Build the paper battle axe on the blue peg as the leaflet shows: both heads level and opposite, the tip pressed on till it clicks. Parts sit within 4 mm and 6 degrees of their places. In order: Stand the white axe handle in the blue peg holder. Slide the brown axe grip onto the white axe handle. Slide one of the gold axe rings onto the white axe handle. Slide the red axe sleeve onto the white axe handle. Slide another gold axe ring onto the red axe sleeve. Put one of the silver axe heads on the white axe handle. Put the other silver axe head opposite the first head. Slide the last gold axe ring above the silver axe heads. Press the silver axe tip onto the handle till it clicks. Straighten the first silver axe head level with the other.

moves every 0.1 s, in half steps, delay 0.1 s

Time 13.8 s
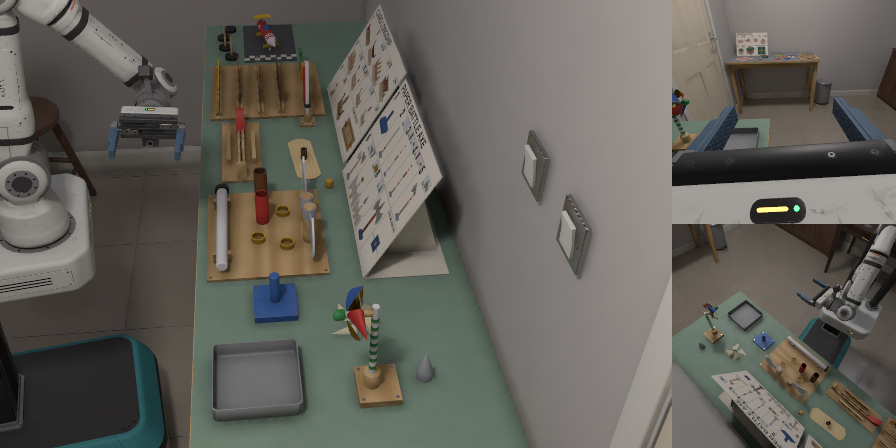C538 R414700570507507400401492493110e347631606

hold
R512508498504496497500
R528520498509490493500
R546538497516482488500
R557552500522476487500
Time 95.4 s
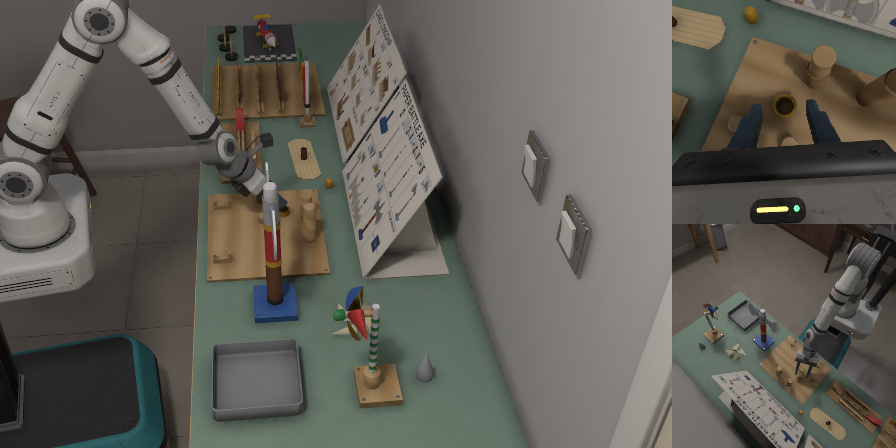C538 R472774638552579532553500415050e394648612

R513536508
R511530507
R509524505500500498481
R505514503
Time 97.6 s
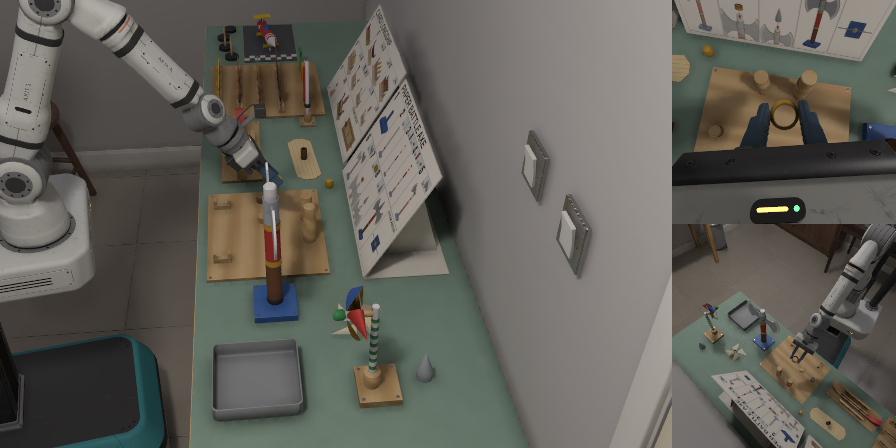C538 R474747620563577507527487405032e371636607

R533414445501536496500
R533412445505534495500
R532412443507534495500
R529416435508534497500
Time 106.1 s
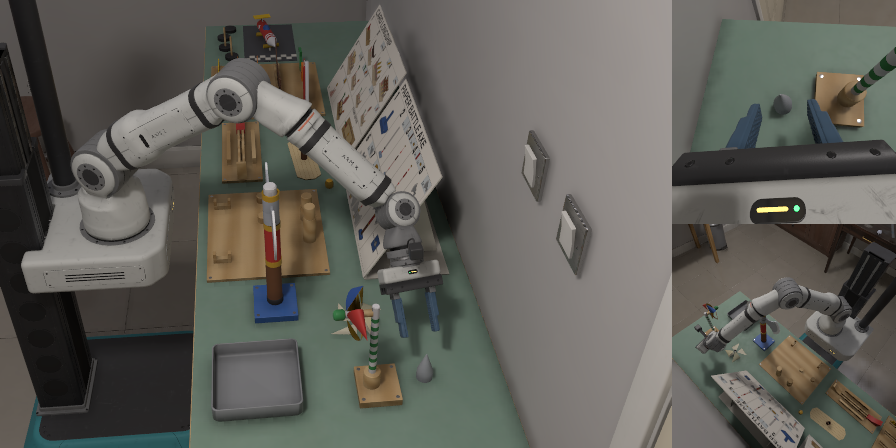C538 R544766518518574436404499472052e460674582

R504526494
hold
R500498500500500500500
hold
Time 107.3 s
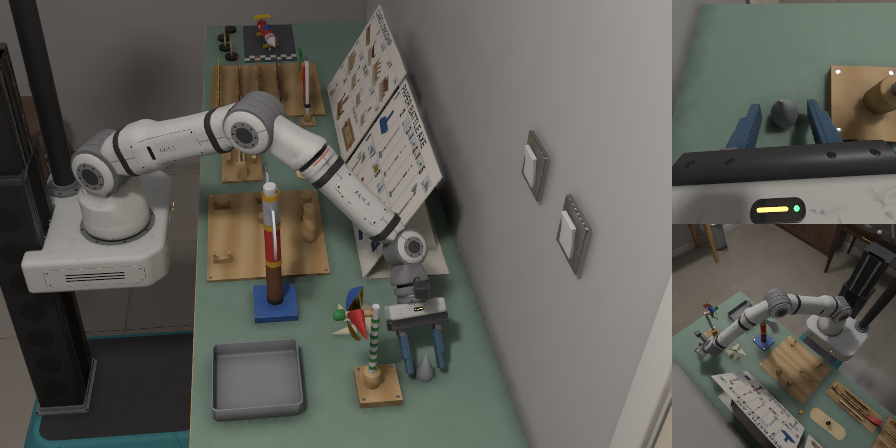C538 R548783511517573434403500476052e466687577

R501504497
hold
hold
R500500500
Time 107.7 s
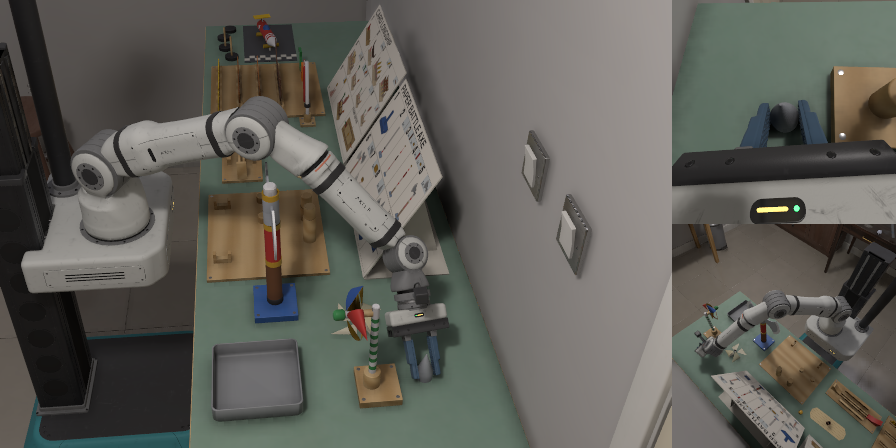C538 R548785509517572433403500476031e467689577

hold
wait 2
R497472509
R492442521503498501500
R482414535503494503500
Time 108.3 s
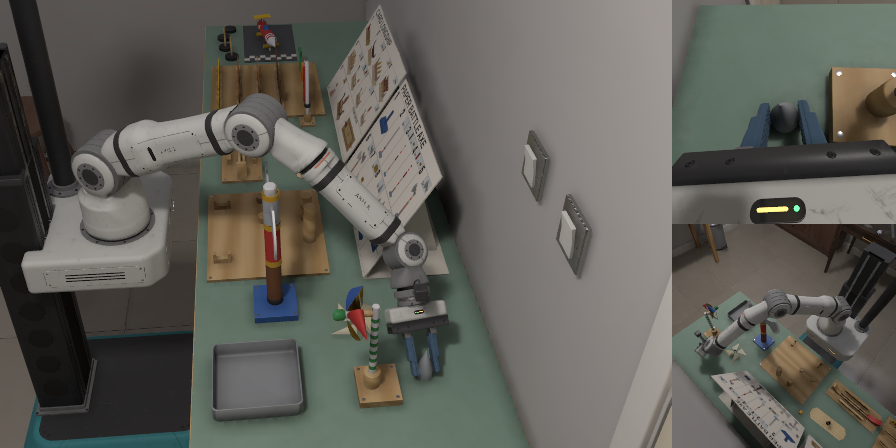C538 R548782511517572433403500475031e466687577

R471410545504490507500
R461408555505486509500
R453412562506482511500
R447416563506480511500
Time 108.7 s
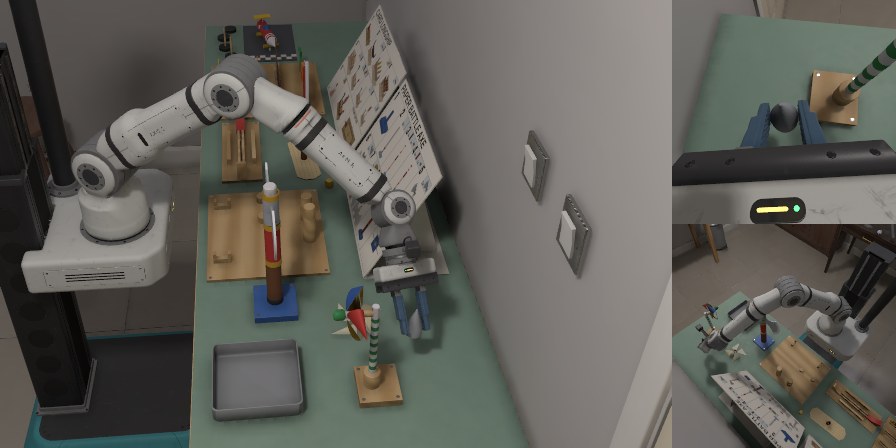C538 R541763521519575437406497467031e457670583

R445420562505480509500
R445422562506480506500
R443424565506480506500
R444422567504480505500
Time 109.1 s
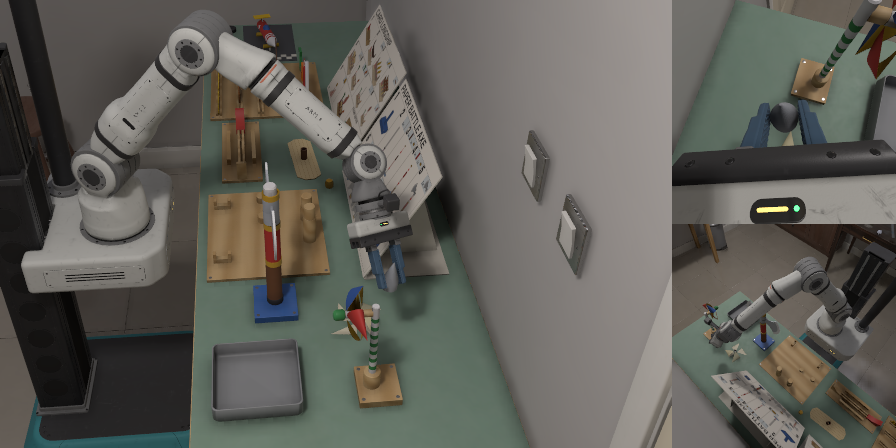C538 R530746534524579443412493453031e442653591

R443422565503480501500
R445420562501482497500
R446420562501484496500
R444420560501484496500
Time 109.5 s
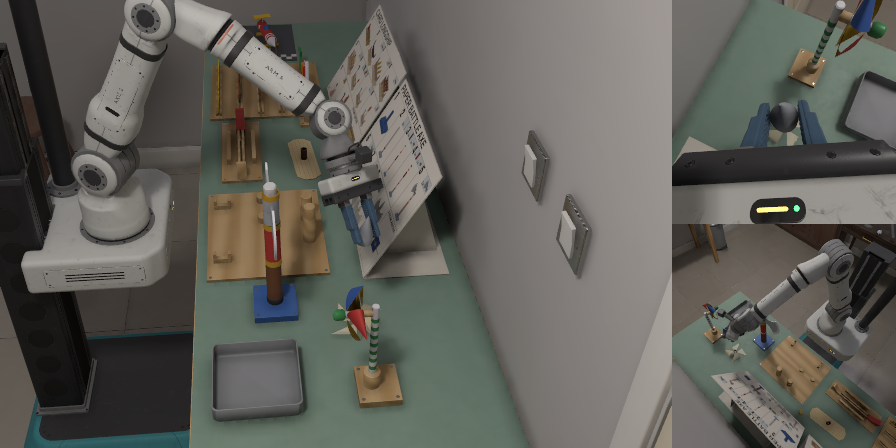C538 R520731546531579447418493442031e423640599

R441420559498484494500
R437422558498484492500
R435428559499484490500
R428436557499484490500
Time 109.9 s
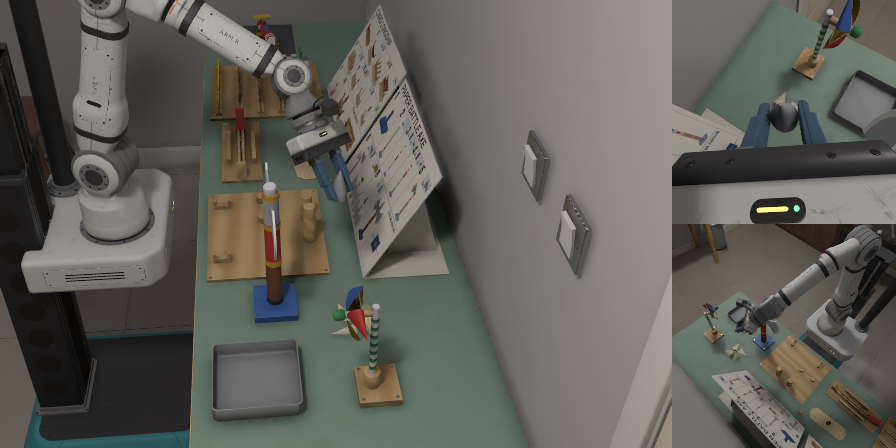C538 R506712561542576451427497432031e400632606

R425444554498484492500
R435462544498486494500
R450478533501490497500
R474492517
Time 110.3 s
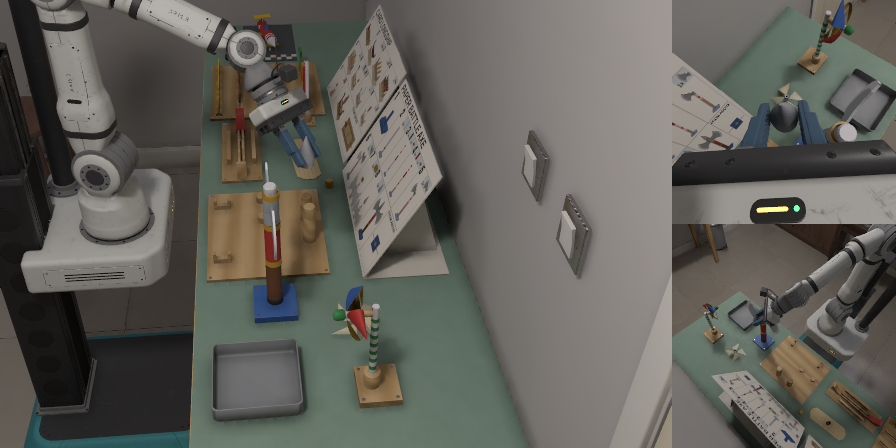C538 R491702571551573455434500425031e375631611

R492498507500498500500
hold
hold
hold
hold
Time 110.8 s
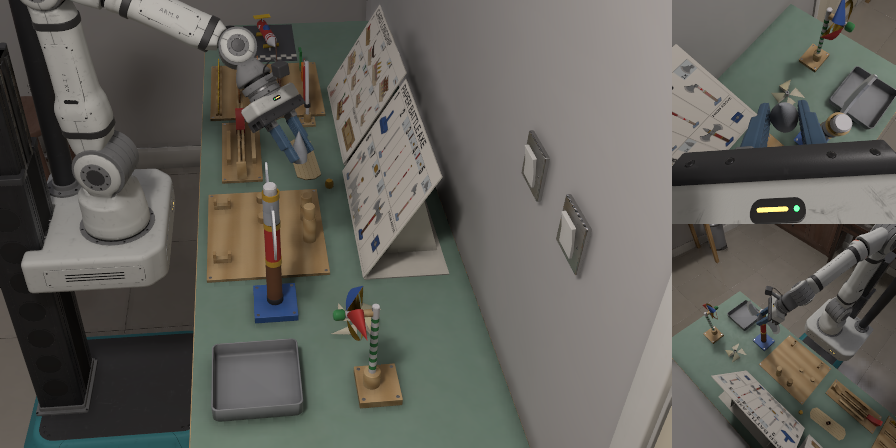C538 R489702573552573456435500424031e370631612

R484500482
R465500465
R451500453
R447502448
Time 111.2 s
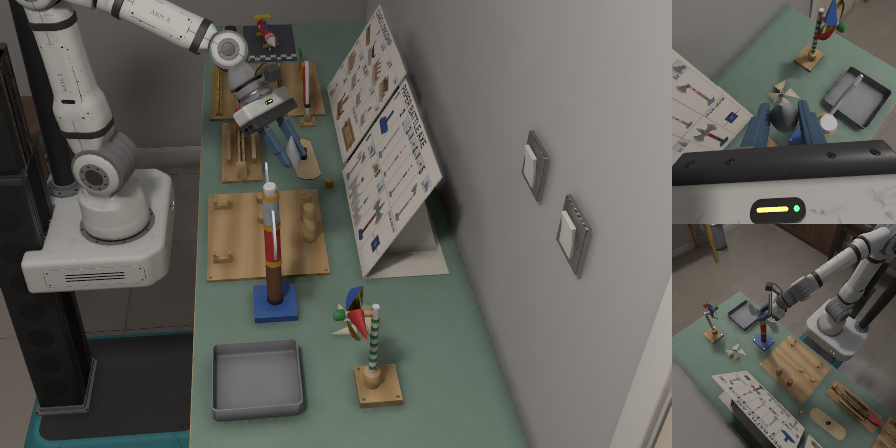C538 R484702568552573456436500424031e367632613

R456510455
R469516470497500499496
R484520484
R493520492500500500504
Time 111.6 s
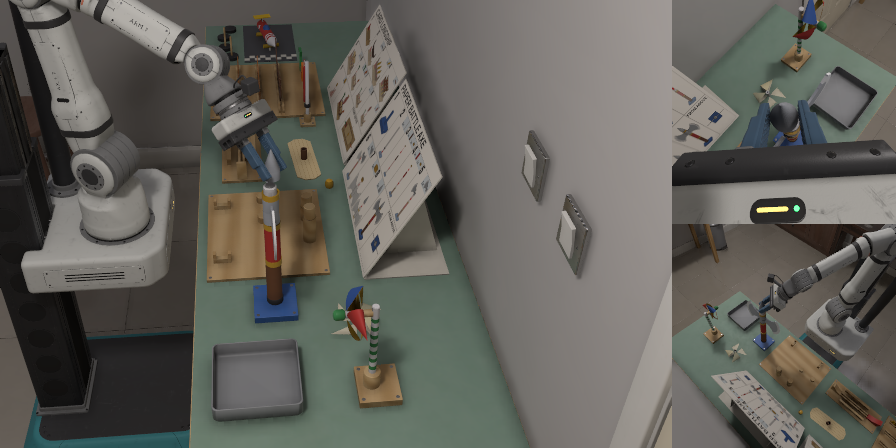C538 R476704560553573456436500423031e362633618

R499520496
R499520498
R500520500
R500520500
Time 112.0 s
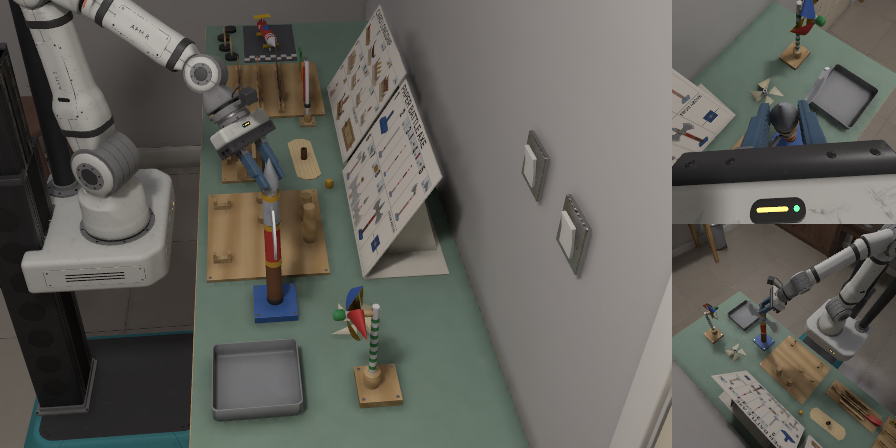C538 R475708559553573456436500423031e363633618

R500520500
R500518500
R500516500
hold
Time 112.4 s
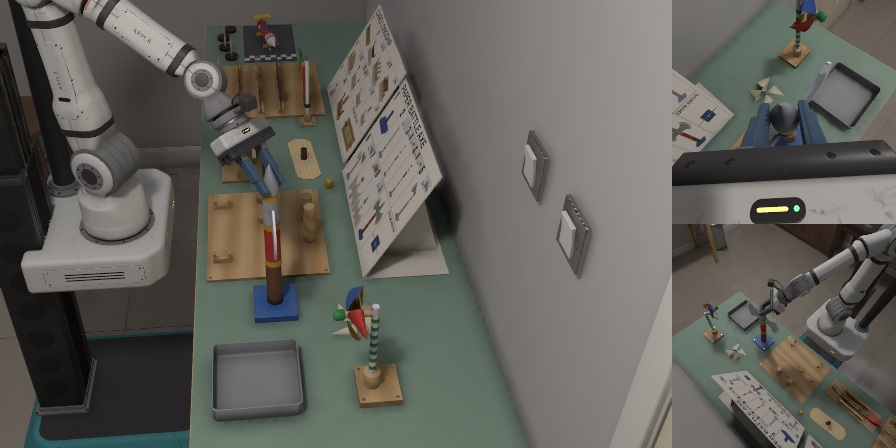C538 R476711559553572455436500423031e365632617

hold
R500504500
R500500500501502502517
hold
R500498500
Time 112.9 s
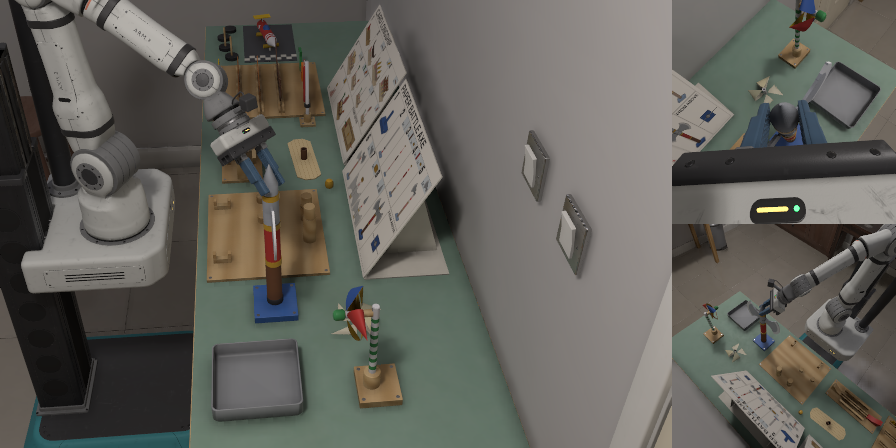C538 R475711559553572455435500424031e365632617

hold
hold
hold
R498498501
R485482511
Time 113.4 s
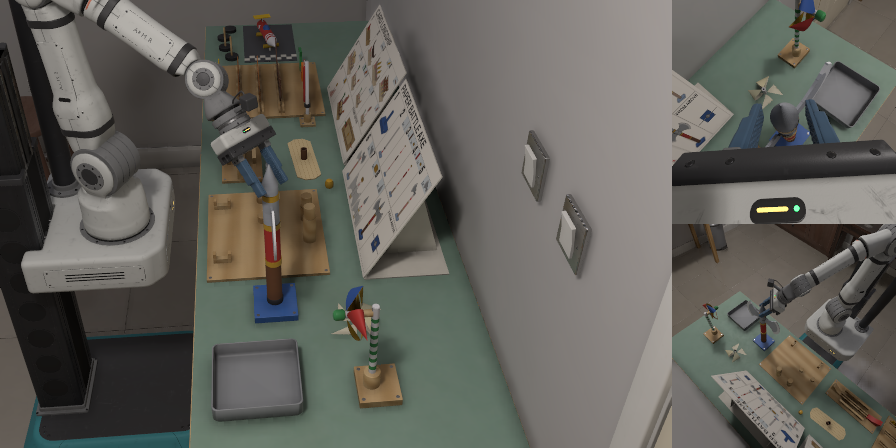C538 R475711559552573455435500424048e365632617

R470464524500502500508
R460442538503510503500
R455430544508518506518
R457424543511526509500
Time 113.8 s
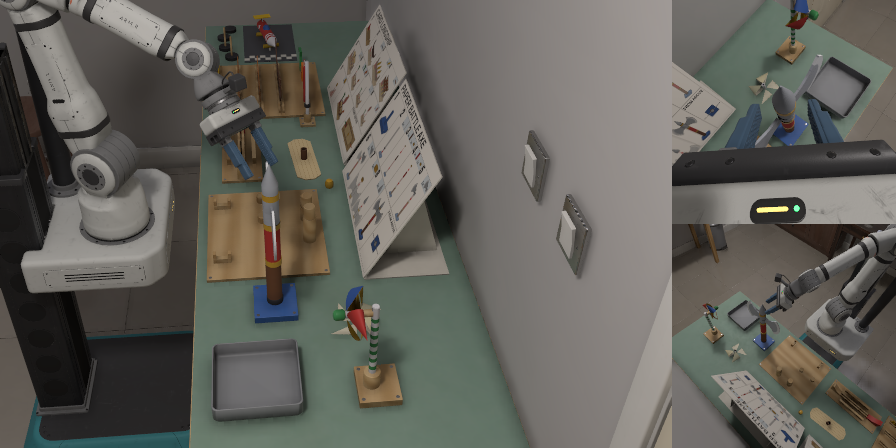C538 R469702565549574454432500427058e356634619

R460428538512530511508
R472442530509526510500
R482458523507518508500
R489478512506510504500
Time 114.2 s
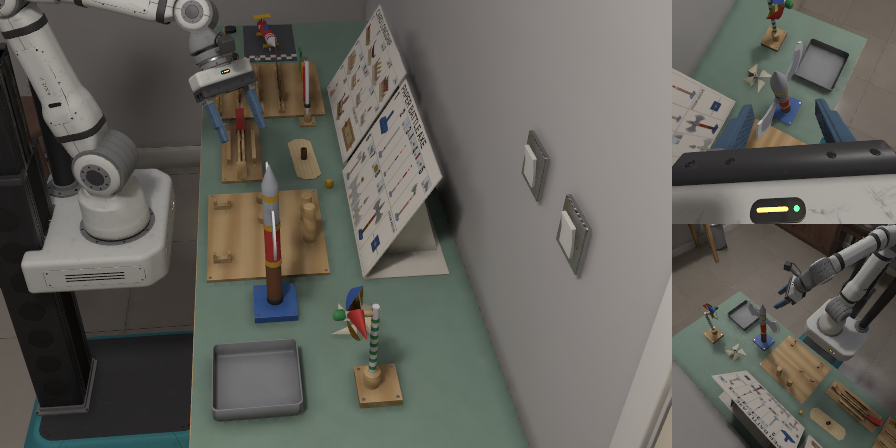C538 R461688572536580451419500441070e348636616

R497494503503504501500
hold
R500500500
R503500501500502500494
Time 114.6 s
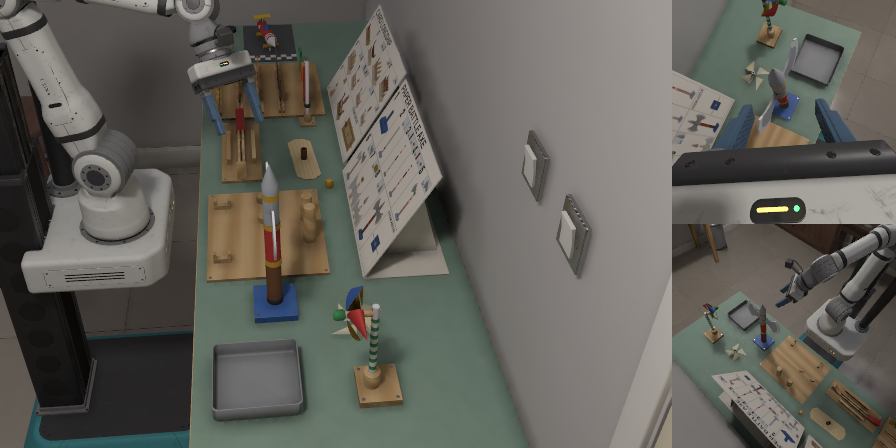C538 R461687573533581452418500443070e349636615

R508510504500508500500
R513520506500516500483
R520532510500524500500
R524540515500530500485
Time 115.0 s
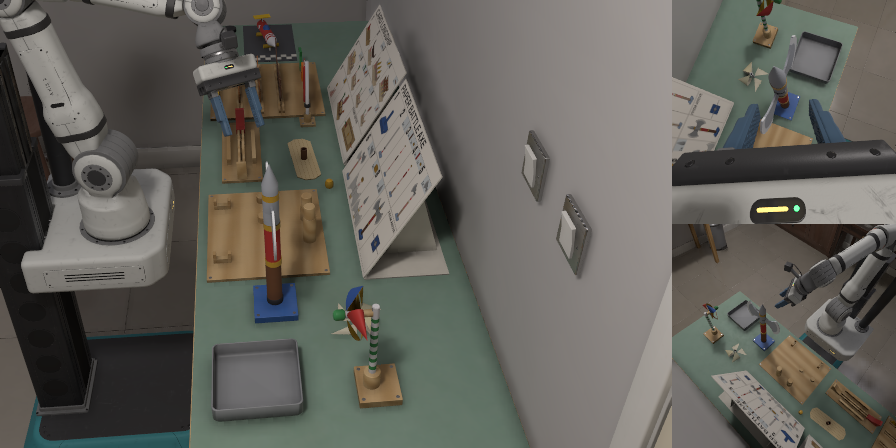C538 R462689574530581450414500448056e351635613

R526546517501534502500
R526546517503534501487
R526544517502534499500
R524540515500532500494
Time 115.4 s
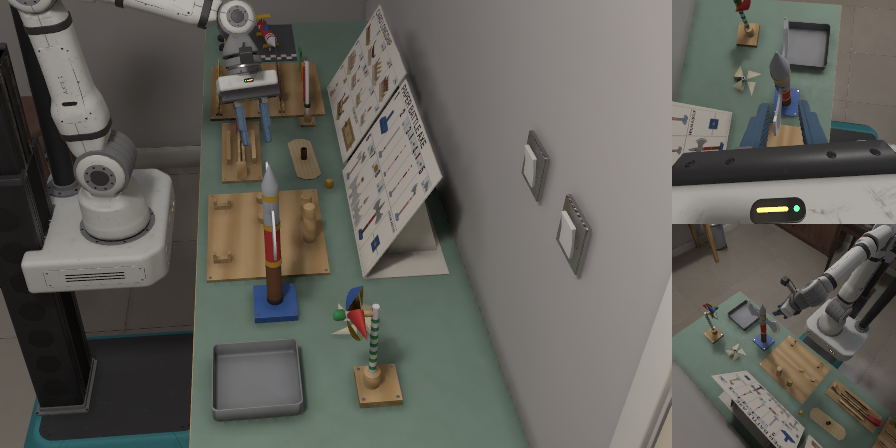C538 R467698577517582445405500470032e365632610

R519530513500524500500
R512522511502516499500
R504510505502508499500
R503504501
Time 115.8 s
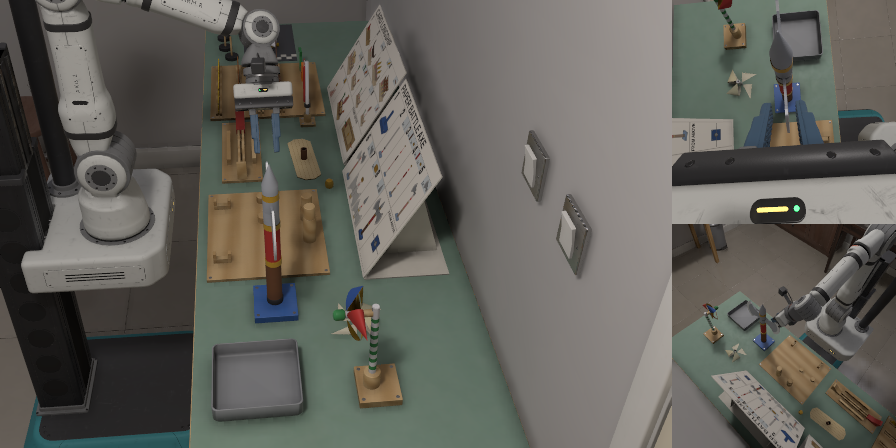C538 R471705581507582443401500488026e377631610

hold
R500498500500500500500
R500502500
R497518499
R497536497500498500500
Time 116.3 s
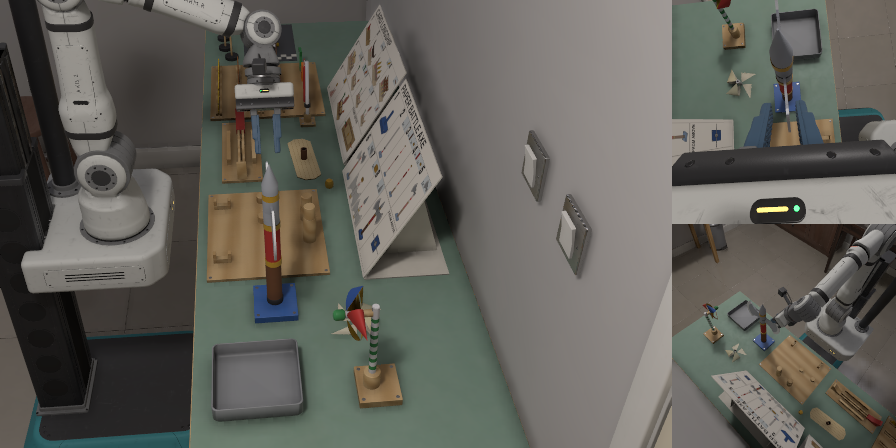C538 R472705581506582443401500489026e378631610

R496548495500496500500
R498554494499496498497
R499548496
R498538501
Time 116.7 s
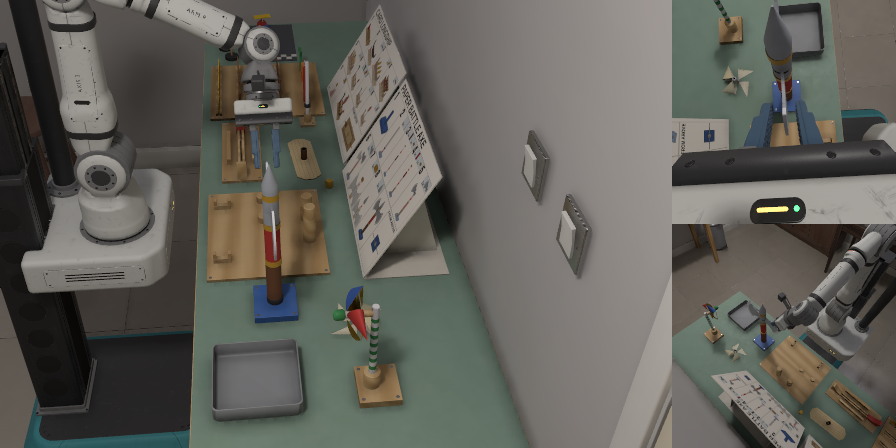C538 R471715580508582443401500487026e380631610

R498530501500500500497
R500526500
R500516500500500500497
R500506500
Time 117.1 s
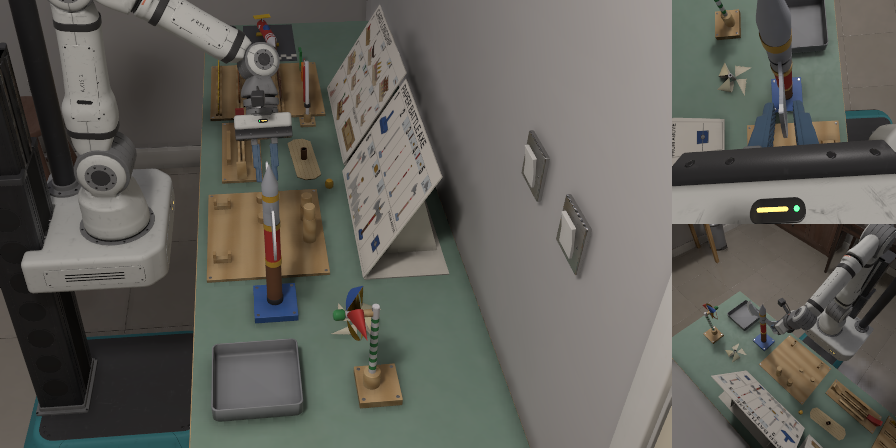C538 R471722579508582443401501487020e383630610

hold
R500500500501500502497
hold
R500500500500500500497
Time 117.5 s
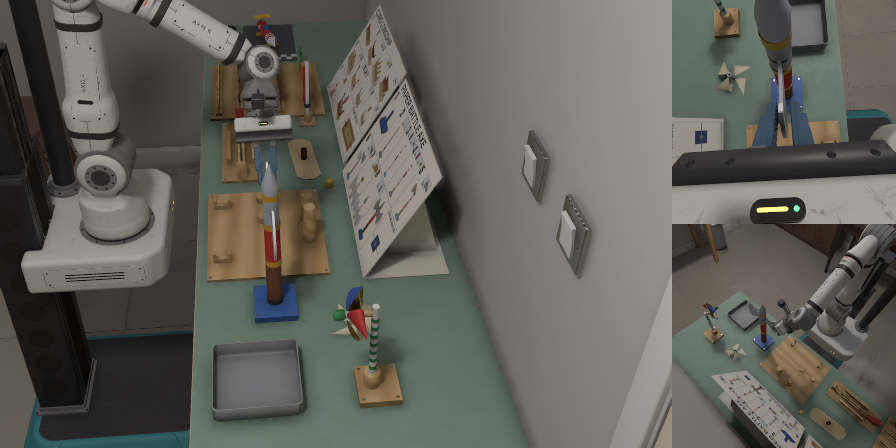C538 R471723580508582443401500487014e384631610

hold
R500500500500500500497
hold
R500500500500500500497
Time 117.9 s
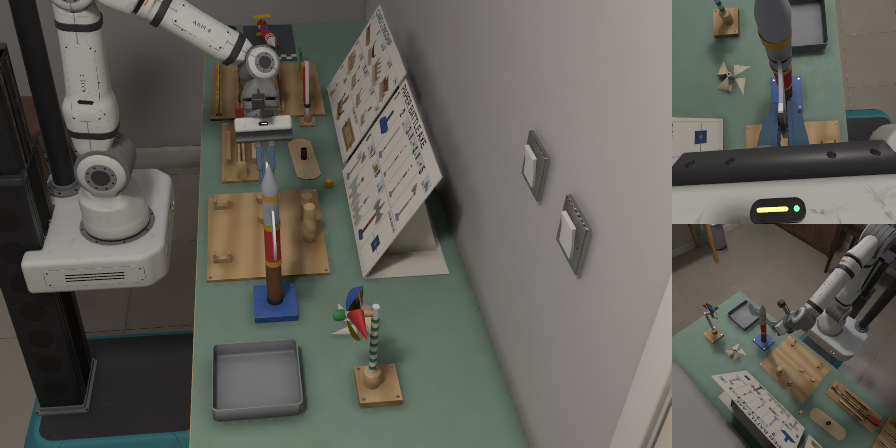C538 R471723579508582443401500487007e384631610

hold
hold
R500498500502500499500
R501496502504502501500
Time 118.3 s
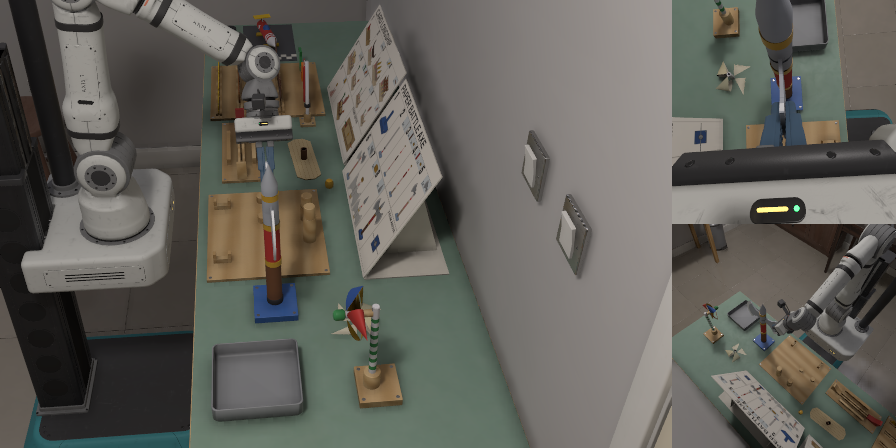C538 R471723580508582443401500487003e384631610

R503496501504502501508
R503498501504502501500
R503498501504502501500
R501496502506502500521
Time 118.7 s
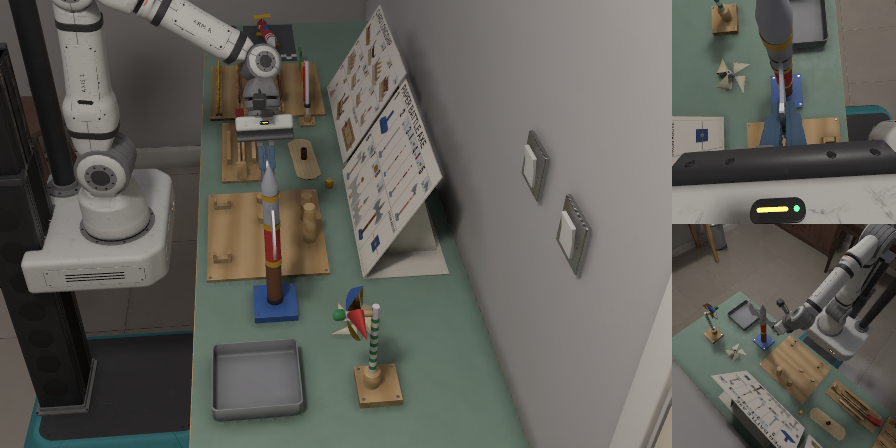C538 R471722580507583445401500488004e384631610

hold
hold
hold
hold
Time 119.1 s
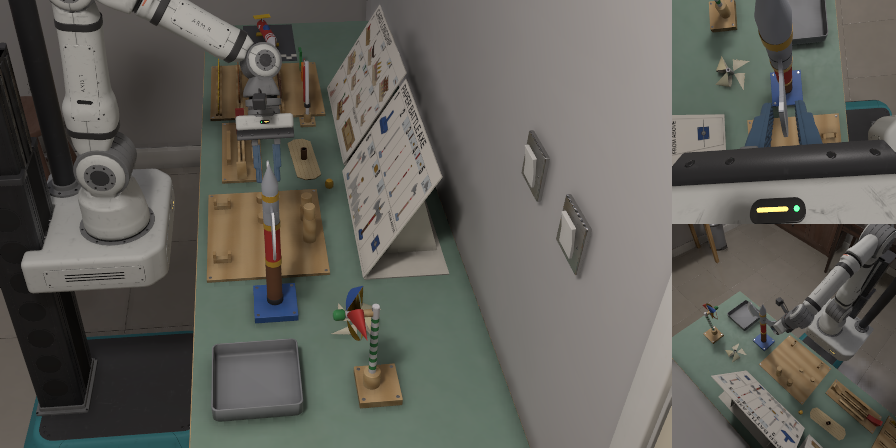C538 R471722580507585448401501489025e384631610

hold
R500478500
R500454500500500500503
R497428499500498500500
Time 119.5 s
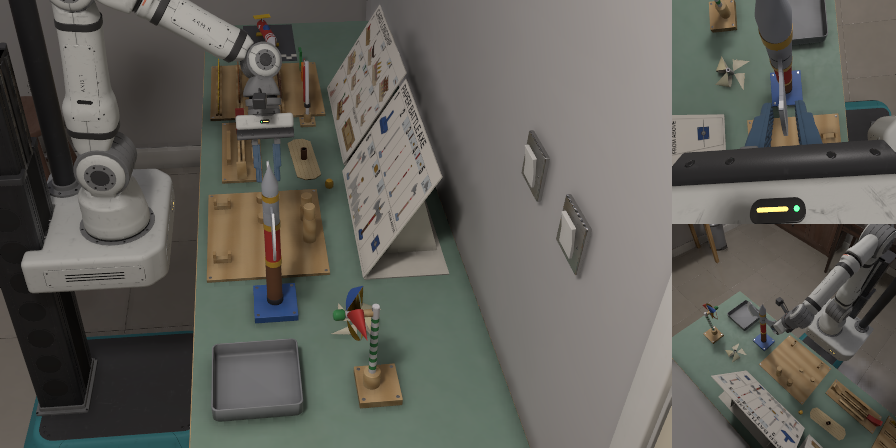C538 R471721580506585448401501489025e383631610

R494414496498492501516
R484420490496482499500
R476432485495472497517
R472442484495466497500
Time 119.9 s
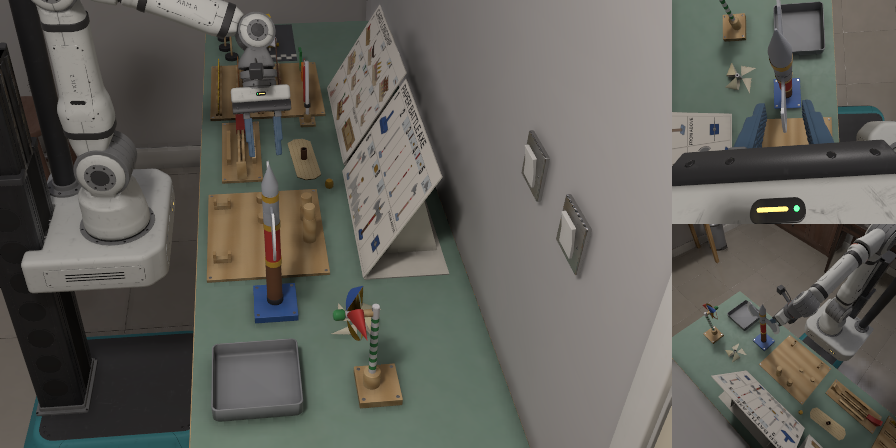C538 R470704579510584447402501482041e374631610

R472446484496466499515
R474452485494466500500
R477456487494470500508
R482464489496476499500
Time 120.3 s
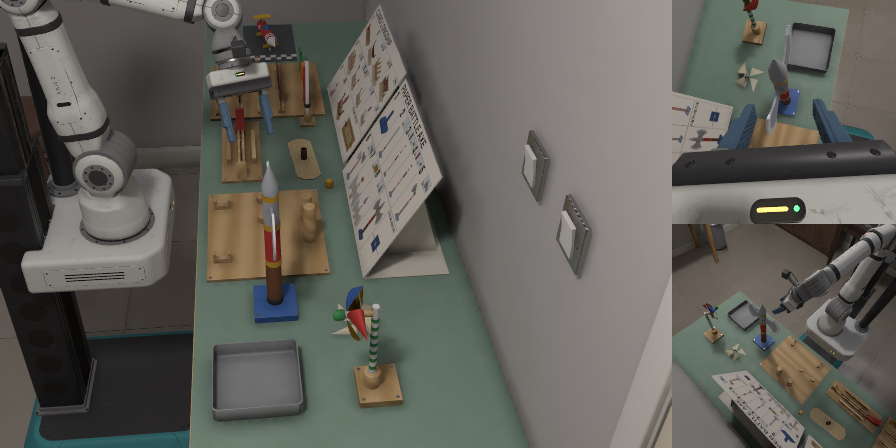C538 R465694576522583448408501461064e357634612

R487474492497484499500
R494488496499492498500
hold
R500500500
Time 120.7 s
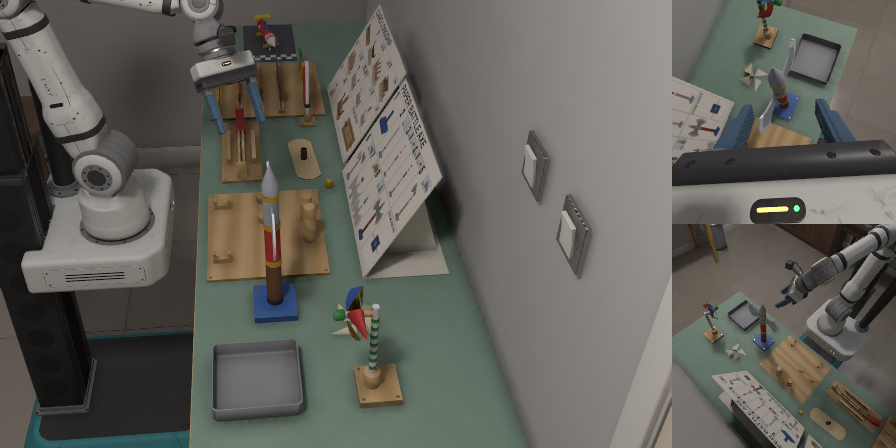C538 R461687574531581450415500447070e350636614

R500500500
hold
hold
hold
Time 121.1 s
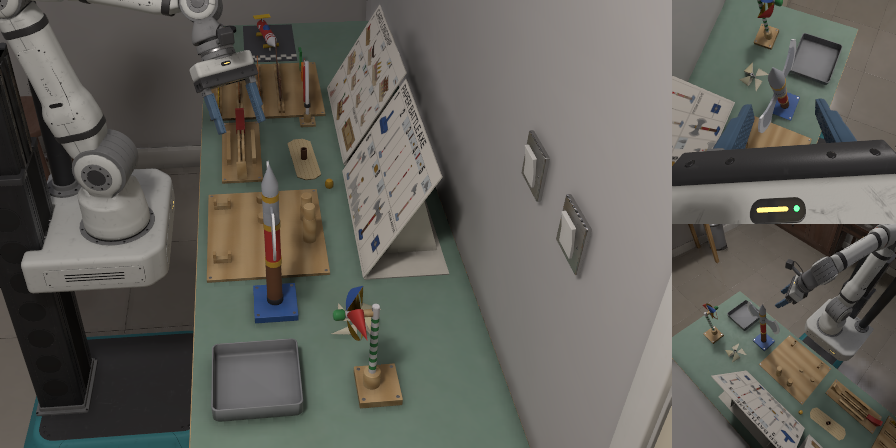C538 R461687574532581450415501447070e350636614

hold
hold
hold
hold
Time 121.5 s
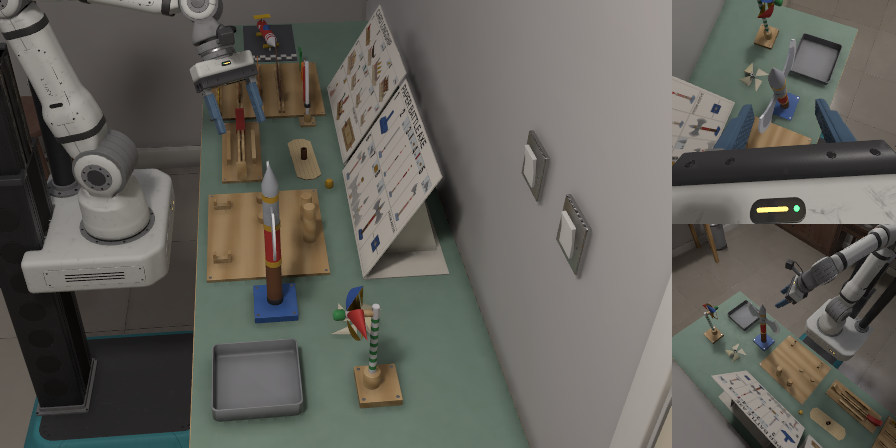C538 R461687574532581450415500447070e350636614

done
